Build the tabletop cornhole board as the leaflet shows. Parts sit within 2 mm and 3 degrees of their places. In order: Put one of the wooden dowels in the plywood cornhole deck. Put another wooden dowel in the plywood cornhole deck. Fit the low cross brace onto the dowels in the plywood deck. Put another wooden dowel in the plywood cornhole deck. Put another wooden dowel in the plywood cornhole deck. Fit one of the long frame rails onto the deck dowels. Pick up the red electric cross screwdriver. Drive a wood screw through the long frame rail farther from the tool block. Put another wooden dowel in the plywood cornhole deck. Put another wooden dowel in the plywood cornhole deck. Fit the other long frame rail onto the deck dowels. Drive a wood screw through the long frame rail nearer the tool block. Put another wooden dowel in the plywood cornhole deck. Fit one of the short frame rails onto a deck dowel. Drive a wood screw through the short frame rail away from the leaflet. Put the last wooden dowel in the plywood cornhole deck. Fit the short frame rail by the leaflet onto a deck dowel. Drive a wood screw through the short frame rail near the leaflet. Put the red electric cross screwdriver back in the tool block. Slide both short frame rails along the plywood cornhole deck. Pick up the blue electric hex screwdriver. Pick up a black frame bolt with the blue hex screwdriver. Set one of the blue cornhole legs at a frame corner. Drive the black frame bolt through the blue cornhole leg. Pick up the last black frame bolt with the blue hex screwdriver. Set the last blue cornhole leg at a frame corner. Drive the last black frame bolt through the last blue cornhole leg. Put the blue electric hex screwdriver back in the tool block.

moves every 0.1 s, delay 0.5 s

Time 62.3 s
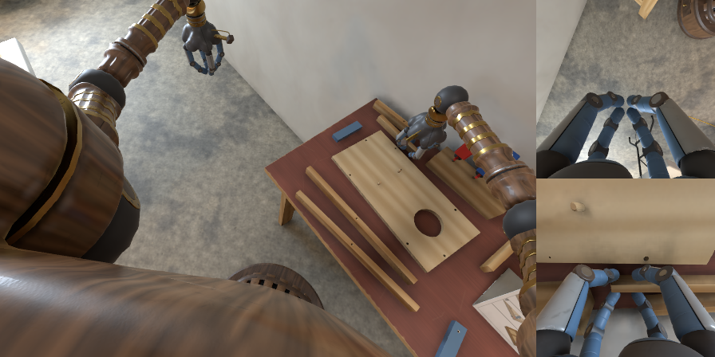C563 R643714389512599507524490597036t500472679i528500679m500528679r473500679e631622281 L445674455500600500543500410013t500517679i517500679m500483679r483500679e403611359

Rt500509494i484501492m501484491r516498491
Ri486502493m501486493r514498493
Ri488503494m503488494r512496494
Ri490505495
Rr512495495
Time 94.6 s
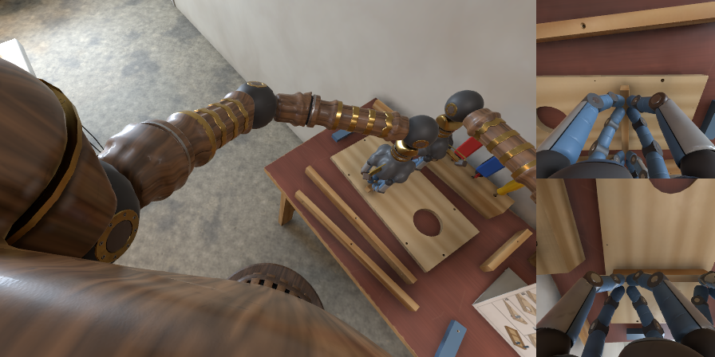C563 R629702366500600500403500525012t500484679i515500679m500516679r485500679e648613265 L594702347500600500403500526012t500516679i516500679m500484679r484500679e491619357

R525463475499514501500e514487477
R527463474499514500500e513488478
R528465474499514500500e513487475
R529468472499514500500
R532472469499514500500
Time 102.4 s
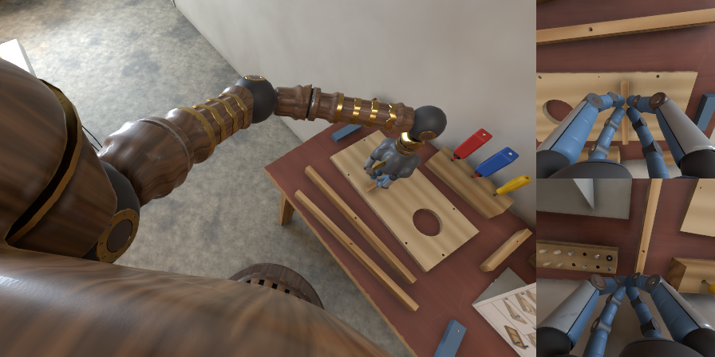C563 R713690298501600500508500600003t500490679i512500679m500512679r489500679e658611209 L594694347500600500403500526012t500516679i516500679m500484679r484500679e490616359

R448503492500495501500e491512485
R448504491500495501500e490513487
R449503491500496501500e490513488
R449503492500496501500e490513491
R449503492500495501500e491512493
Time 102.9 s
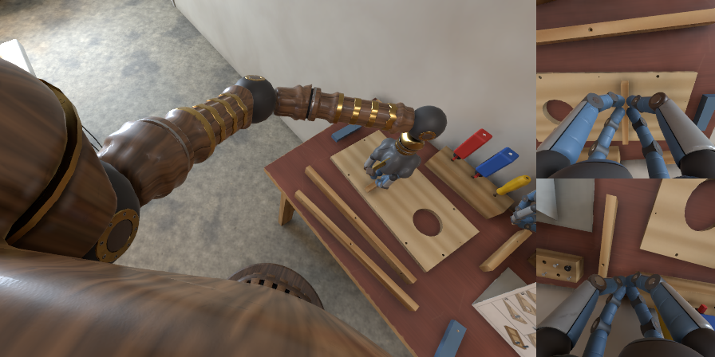C563 R688691307501600500498500600003t500490679i512500679m500512679r489500679e655617206 L594694347500600500403500526012t500516679i516500679m500484679r484500679e490616359

R449503491499495501500
R448504491499495501500
R449504492500495501500t500504498m500493496r506501497
R448503492500495501500
R449503491499495500500
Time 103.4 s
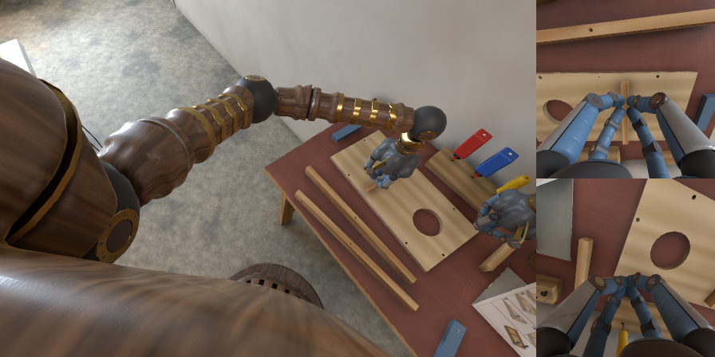C563 R660694303501600501489499599003t500490679i512500679m500512679r489500679e649625198 L594694347500600500403500526012t500516679i516500679m500484679r484500679e490616359

R450504492499495500500
R452505493500495501500
R467510495500497501500
R483515497
R493511498
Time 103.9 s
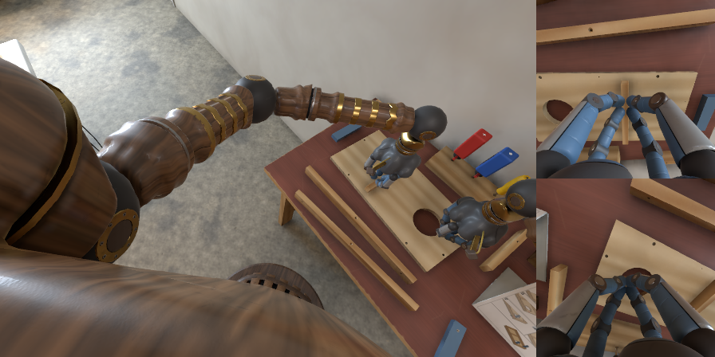C563 R631696299501600501479499598003t500489679i512500679m500512679r489500679e643631195 L594694347500600500403500526012t500516679i516500679m500484679r484500679e491616359

hold
hold
hold
hold
hold
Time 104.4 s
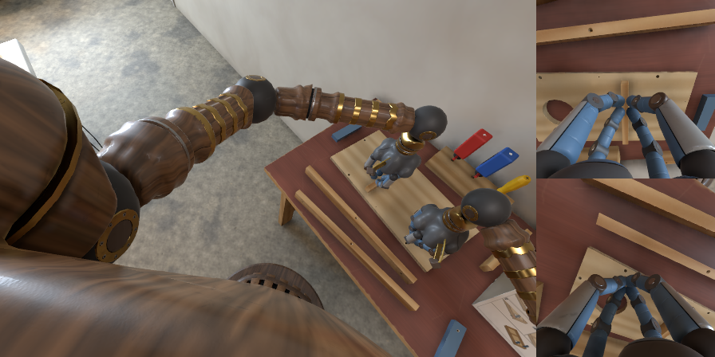C563 R614702296500600501474500597003t500489679i512500679m500512679r489500679e640636195 L594694347500600500403500526012t500516679i516500679m500484679r484500679e491616359

hold
hold
hold
R499500499
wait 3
R500505500
R501511500500499500500
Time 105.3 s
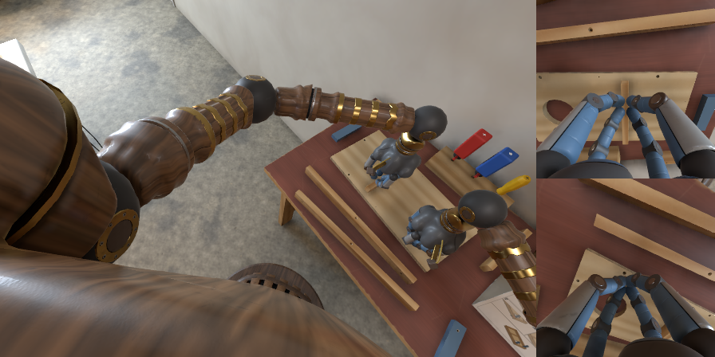C563 R614702296500600500474500597003t500489679i512500679m500512679r489500679e640636195 L594694347500600500403500526012t500516679i516500679m500484679r484500679e491616359

R500511500
R500509500
hold
hold
hold
R499500500
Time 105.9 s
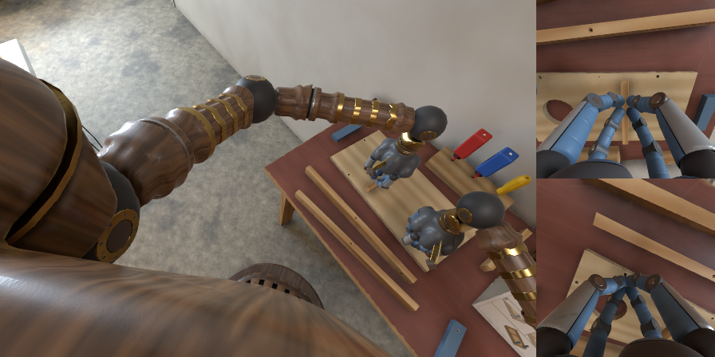C563 R614705296500600500473500596003t500489679i512500679m500512679r489500679e639636195 L594694347500600500403500526012t500516679i516500679m500484679r484500679e491616359

R499501500
R499502500
R499503499
R499503499
R499502500
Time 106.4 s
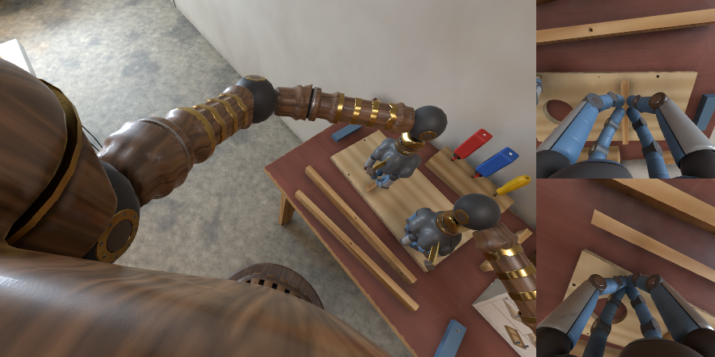C563 R615707296500600500473500596003t500489679i512500679m500512679r489500679e639637195 L594694347500600500403500526012t500516679i516500679m500484679r484500679e491616359

R499502500i493501496m501494497
hold
hold
R499502500t500507496i490501494m500491495r510500494
R499504500t500515491i478501486m500479487r522500486
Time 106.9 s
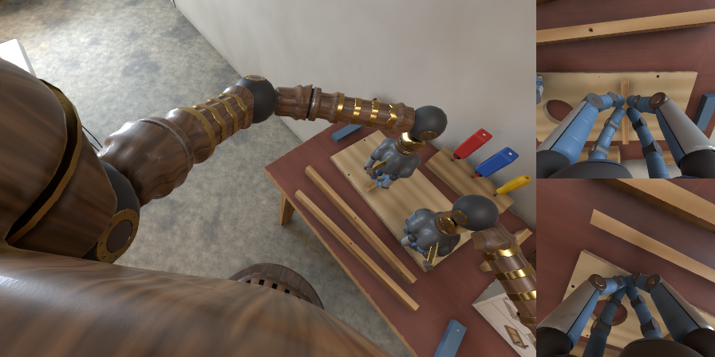C563 R615709296500600500473500596003t500489679i512500679m500511679r489500679e639637195 L594694347500600500403500526012t500516679i516500679m500484679r484500679e491616360

R498506500t500524484i466501475m500467476r534500475
R498507500t500527481i462501470m500463471r538501470
R499506500
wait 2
R498503500t500514491i480501487m500481488r520501487
R498501500t500501500i499500500m500499500r501500500
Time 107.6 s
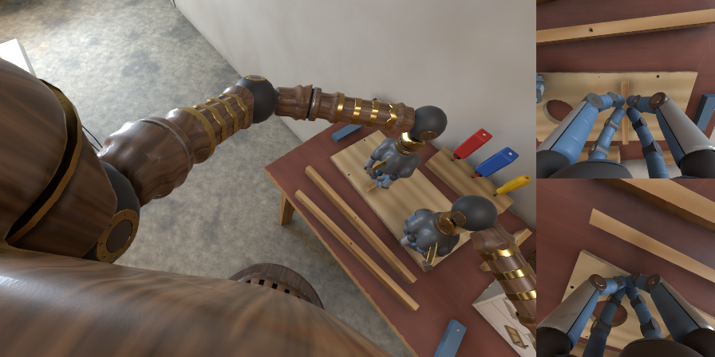C563 R615710296500600500473500596000t500490679i510499678m500510678r490499678e639637195 L594694347500600500403500526012t500516679i516500679m500484679r484500679e491616360

R498500500t500499500i501500500m500501500r499500500
R499498500t500499500i501500500m500501500r499500500
R499493500t500499499i501500499m500502499r499500499
R498489500t500498499i502500499m500502499r498500499
R498492499
R499497499t500498500m500502500r497501500
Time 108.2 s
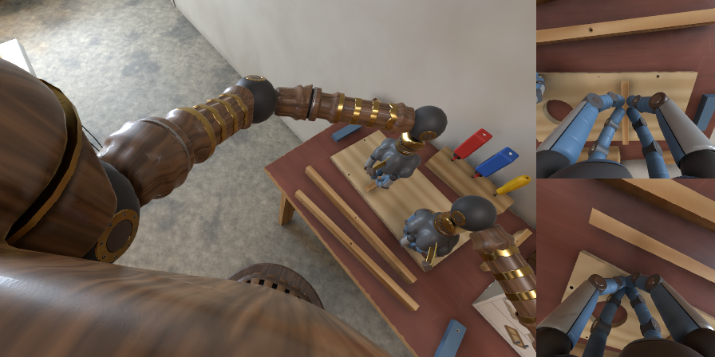C563 R615710296500600500473500596003t500488679i512499679m500511679r489499679e638637195 L594694347500600500403500526012t500516679i516500679m500484679r484500679e491616359

Ri501501501m500502501
Rt500499500i501501501
Rt500502500i499501501m500499501r502500501
Rt500505500i495500500m500496500r504500500
R498500500r505500500
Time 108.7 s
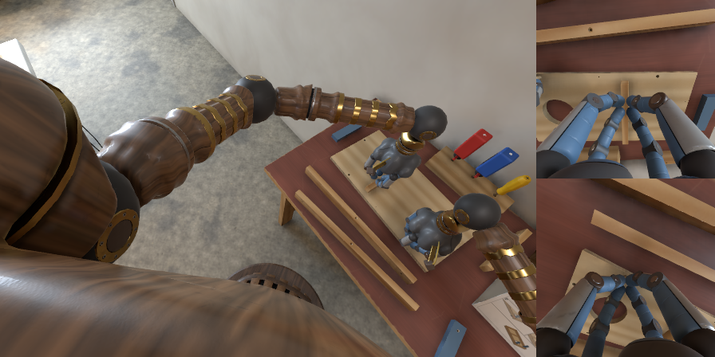C563 R615707296500600500473500596008t500486679i514499678m500514678r486499678e639636195 L594694347500600500403500526012t500516679i516500679m500484679r484500679e491616359

R498502500t500505500i494500500m500495500r506500500
R499503499t500506500i494500500m500495500r506500500
R499502499i493500499m500494500r507500499
R499503500t500504498i494500497m500495498r506500497
R499506500t500507495i489500493m500490493r511500493
R499509500
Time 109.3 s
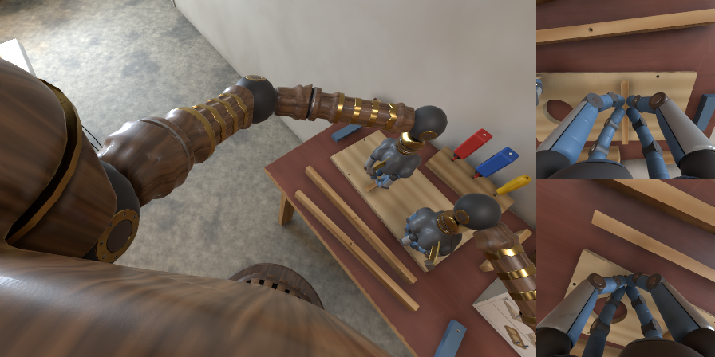C563 R614707296500600500473500596005t500488679i513500680m500513679r487500680e639637195 L594694347500600500403500526012t500516679i516500679m500484679r484500679e491616359

R499512500t500508495i489499493m500491494r511500493
R499515500t500508495i488499493r512500493
R499514500t500509495i487500493m500489494r513500493
R499513500499500500500
Rt500510495i485499492m501487493r515500492
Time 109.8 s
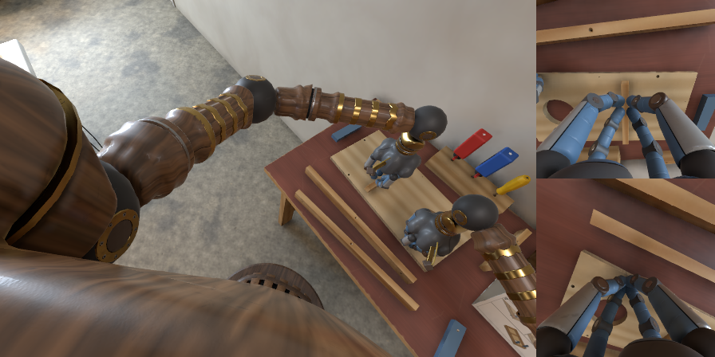C563 R615709296500600500473500596000t500490680i510500680m500510679r490500680e639637195 L594694347500600500403500526012t500516679i516500679m500484679r484500679e491616360

Rt500511494i484499491m501486492r516500491
Rt500512493i483499490m500485491r517500490
Ri482500489m500484490r518500489
R499511500t500510495i486500492m500487493r514500492 L497499501
R499498500t500503499i495500498m500496498r505500498 L484499507500497500500
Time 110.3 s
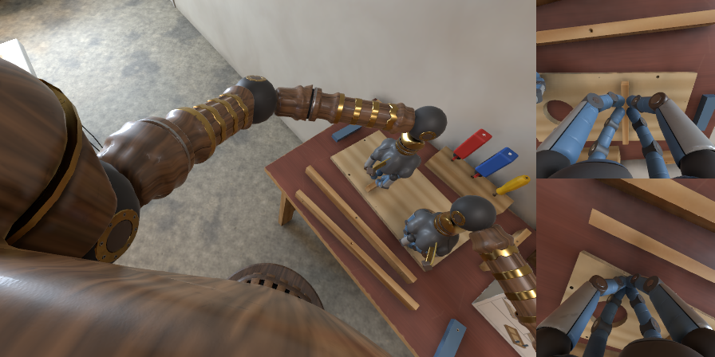C563 R616710297500600500473500596000t500490679i510501679m499510678r490500679e639637196 L595694348500600500403500526012t500516679i516500679m500484679r484500679e492616360

R501483500t500499500i501500500m500501500r499500500 L470499513500494500500e470505509
R513469501500501500500t500498500i501500500m500501500r498500500 L458499518500492500500e459506511
R526463501500503500500t500496500i504500500m500505500r495500500 L450498521500491500500e453507510
R536467502500504500500t500492499i508500499m500508499r492500499 L448498521499490500500e451507507
R543474502500504500500m500506500 L449499521499490500500e452506504
R546477503500504500500 L450500521500490501500e454506502
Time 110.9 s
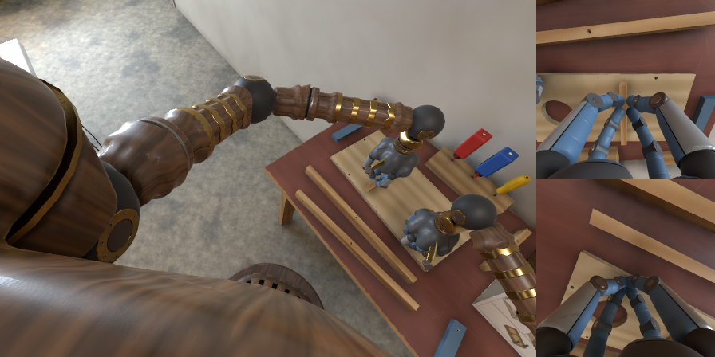C563 R615708297500600500473500596000t500491679i510501680m499509678r491500679e639636196 L590694350500600500403499522012t500516679i516500679m500484679r484500679e484617362

R547477503500504499500t500499500 L450501522500490501500e455505500
R546477503500504499500 L450501522500490501500e455504498
R545477503500504500500i500499500 L449500522500490501500e455503495
R545477503500504500500 L449500521499490501500e456502493
R546477502500505499500 L449499522499490501500e458501492
